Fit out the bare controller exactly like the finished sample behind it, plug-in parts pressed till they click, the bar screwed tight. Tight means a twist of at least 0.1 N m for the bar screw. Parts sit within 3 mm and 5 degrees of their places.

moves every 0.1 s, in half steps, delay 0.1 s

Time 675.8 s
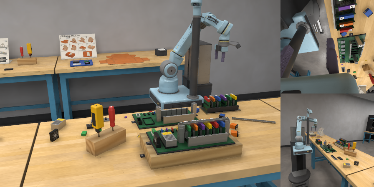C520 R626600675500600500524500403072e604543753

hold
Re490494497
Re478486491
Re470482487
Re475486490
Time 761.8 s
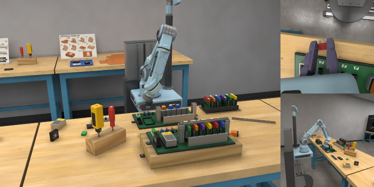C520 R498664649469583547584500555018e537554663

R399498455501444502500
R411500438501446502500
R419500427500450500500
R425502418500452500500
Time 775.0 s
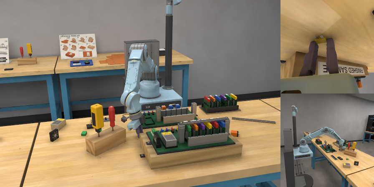C520 R500671568528595488540500592018e495576641

hold
hold
hold
R508486504500492500500
R514468510500484500500
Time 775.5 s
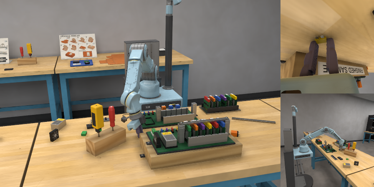C520 R500671568528595488540500592018e495576641

R527462522500472500500
R538474531500460500500
R548488540502448499500
R554498545502442499500
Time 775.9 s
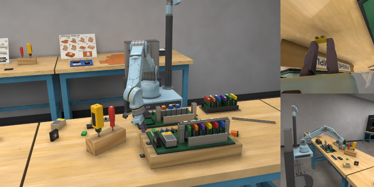C520 R505665572530595493521500598018e496572644

R548512540500448500500e515494501
R539524533500458500500
R524530521502474499500
R510528509502488499500
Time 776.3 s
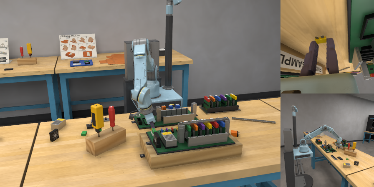C520 R515667581530595505482500598018e499570644

R503518503
R500506500498500501513
hold
hold
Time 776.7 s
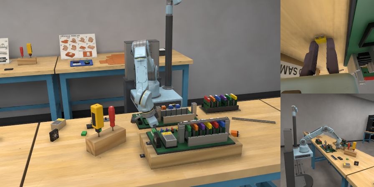C520 R517671582530595507477500597018e499572643

hold
hold
hold
R499496503
R498492507501500502500
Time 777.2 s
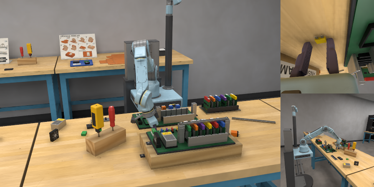C520 R517671582530595507477500597031e499572643

R498494507498500513500
R501498502494500525500
R504500499491500541500
R502498499489500553500
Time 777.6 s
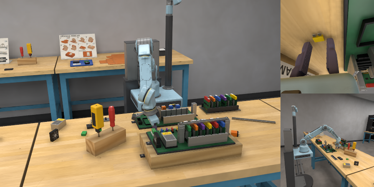C520 R516670583516599504477500597031e504569644

R504496499486498556500
R502494499485498560500
R502492499485500560500
R506490500485500560500
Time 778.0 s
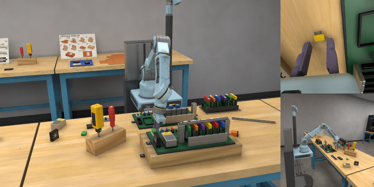C520 R517669583475597494477500597031e528566647

R504490501487500560500
R504490501487500560500e636560525
R506490498487498553500e621566524
R506490500489498546500
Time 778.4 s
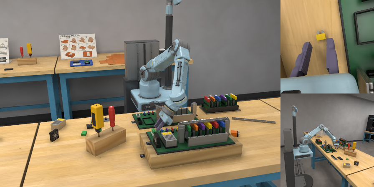C520 R517668584437576485478500597031e556575652

R504490501493500534500
R504494499496500525500
R500498500496500514500
hold
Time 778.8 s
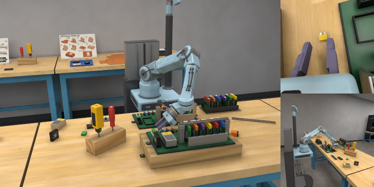C520 R518666583422560482477500597031e571585656

hold
hold
R491510499
R482520498
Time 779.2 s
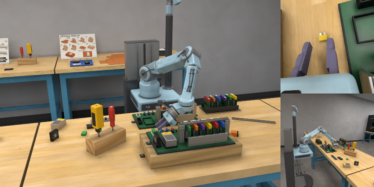C520 R518666584421559481477501597031e572586656

R480522496
R482518496
R490510495
R498506494
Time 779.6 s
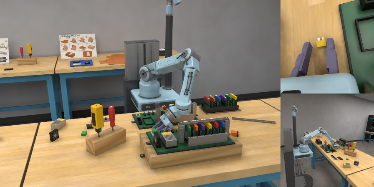C520 R514670583421559481477500597031e571589653

hold
hold
R501500497502500499469
hold
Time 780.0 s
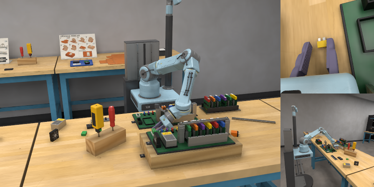C520 R514671582421559481477500597031e571590653

hold
hold
hold
hold
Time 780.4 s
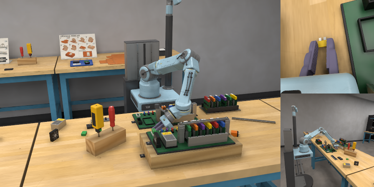C520 R514671582421559482477500597018e571590653

hold
hold
R498478507501500496500
R498454518501500491500
R496434537504500480500
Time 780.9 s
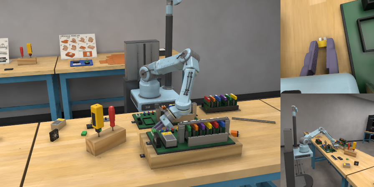C520 R514669582422560482477500597018e570587653

R497424552507500470500
R495422563509502465500
R496430567510502463500
R497452577511500460500
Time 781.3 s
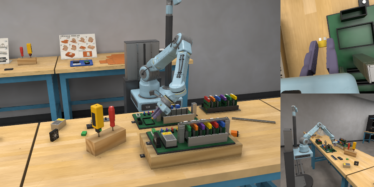C520 R513653593435575484477501597018e558564663

R497472588512500456500
R501488599512502449500
R503496607514502442500e393434563
R507500599515500440500e403452555
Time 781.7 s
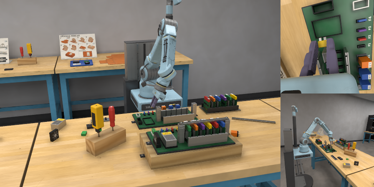C520 R513646609458590490477500597018e537544676

R511502585515500440500e413466541
R512506572515500440500
R515508561514500442500
R517518543514502442500
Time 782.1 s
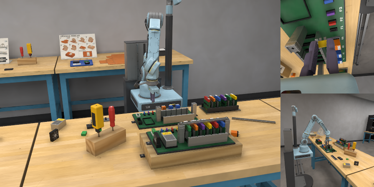C520 R515646631505600501477500597018e518536686

R519532523514502444500
R517548505512500449500
R518558496511500452500
R511554496507500466500e428552434
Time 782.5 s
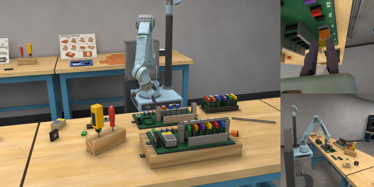C520 R519652637544589511477500597018e505540677

R505544496503500484500e439538460
R500528500e463522479
Re487510492
R500502500
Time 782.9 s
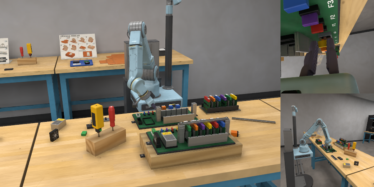C520 R520661636557581514476500597018e493548667

hold
hold
R499504498
R499506498500502500500
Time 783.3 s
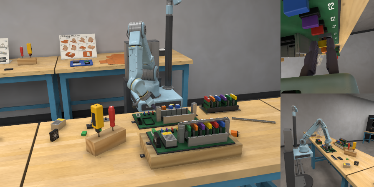C520 R520662636557581514477500597018e493548667

R499508498e484506497
R500508500e480508498
R499508498e484508497
R502506499e486506496
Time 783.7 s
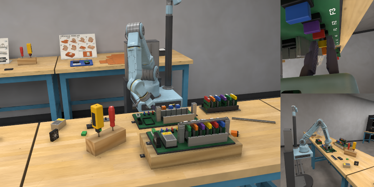C520 R520663636557581513477500597018e490550667

R500506500e486506496
R500508500e486506496
R500508500e486508496
R500510500e486508496
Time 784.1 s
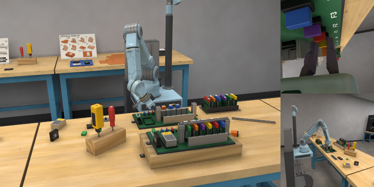C520 R520665635557581513477500597018e487551666

R500512500e486510496
R500516500e487512494
R500518500e487512492
R500520500e488514489
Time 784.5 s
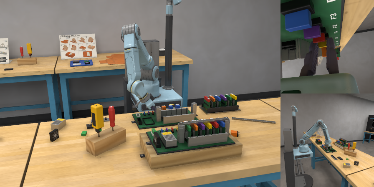C520 R520665636558580513477501597018e484552666

Re493510492
hold
R499508498
R499502498e496502499
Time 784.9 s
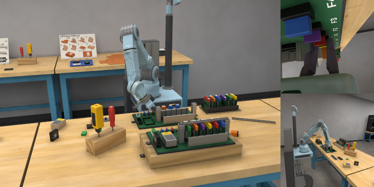C520 R520666636558580513477501597018e482553666

Re494500502
hold
hold
R500500500500500500500
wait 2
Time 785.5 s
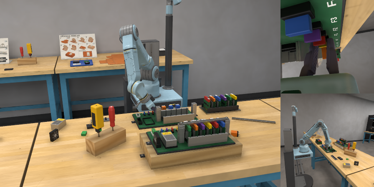C520 R520666636557581513477500597018e481553666

hold
hold
R500500500500500500513
hold
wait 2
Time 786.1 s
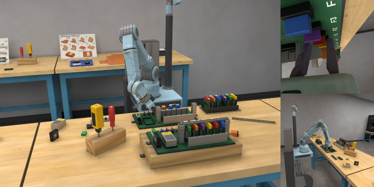C520 R520666636557581513477500597031e481553666

R500498500
R497496503
R495490504
R494484502
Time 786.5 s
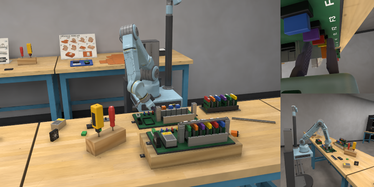C520 R520665636557581513477500597031e481553667

R495476498501510502500
R496470495501528508500
R496464495500544513496
R493462492499554515500
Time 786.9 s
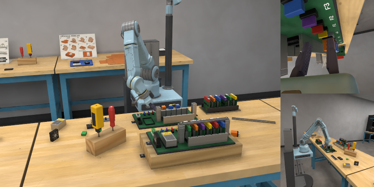C520 R519660636555583505491499600031e484548672

R485466486501558516500
R473474484503560516500
R463482479505560515500
R451488475505560515500
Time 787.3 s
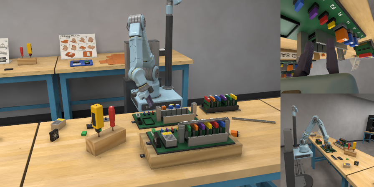C520 R515653633545588487530499595027e492539683

R443490469507560514500
R436490467511562513500
R434490468513560512500
R431492467513560512500
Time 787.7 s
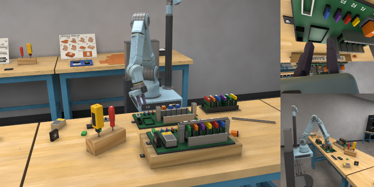C520 R503651627526593476570499572027e499537686

R431496467514562510500
R432498469515562507500
R432500469515560507500
R432500469517560505500
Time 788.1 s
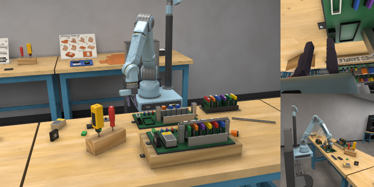C520 R489650620509597478595499533027e505538680

R433500471518562502500
R433500471517562500500e523538439
R437502471516560499500e514544438
R437502471516560497500
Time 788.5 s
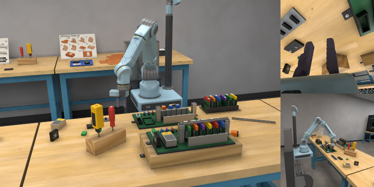C520 R472649612499599490598499481027e510545669

R434502470515562495500
R436500469514560493500
R452500477511546494500
R478502491505522496500
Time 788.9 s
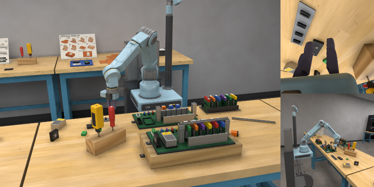C520 R458650606502600502580500440027e508556656

R496500499
hold
hold
R476500487505526496500
R450500473509552490500
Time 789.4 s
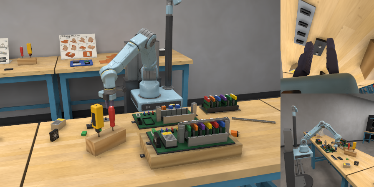C520 R457650605503600503576499435027e506558653

R438504467509560488500
R438500469508560487500
R440500468505560485500
R438502467503562484500
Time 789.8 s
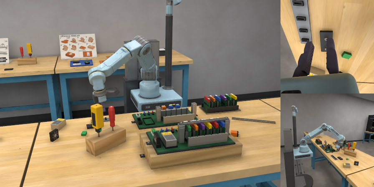C520 R445649599513599506543500410027e496570645

R439500466501562485500
R439500464500562483500
R441502464499560484500
R439500464497560484500
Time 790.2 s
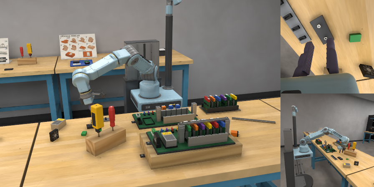C520 R432649591527596499497500400027e480583642

R438500462492562484500
R439502464491560486500
R439502464491560486500
R436502463489562487500
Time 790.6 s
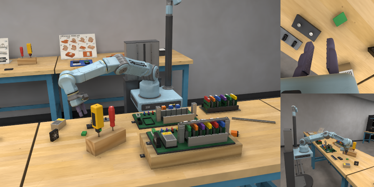C520 R418649583534592482453500412027e464595643

R434504464485562488500
R437504465484562491500
R439504466485562493500
R439504466483564495500
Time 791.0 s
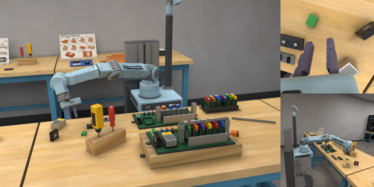C520 R406650577530588463422500438027e454604647

R444502467482562498500e511500490
R449504469482562498500
R455508473481562500500
R464510481482560502500
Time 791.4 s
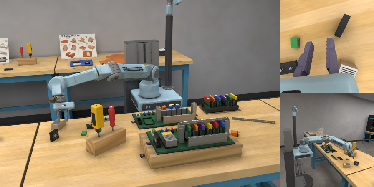C520 R393651569509580441401501486027e454605646

R479512488484556503500
R488514496487548505500
R494512500491536505500
R496508501493526505500
